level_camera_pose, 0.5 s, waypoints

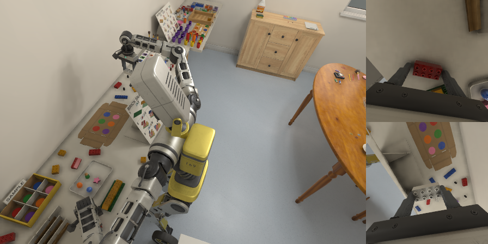R -253 769 1091, 0 100 0, -89 0 46, 62. L -307 1093 312, 0 100 0, -58 0 81, 79. Base. Camera 1892, 7 74 67, 100 -10 0
R437692523500600500411500546062 L423773328500600500442500581079 B500500500

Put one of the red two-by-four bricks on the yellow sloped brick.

R437692523500600500411500545052 L423773328500600500442500582052
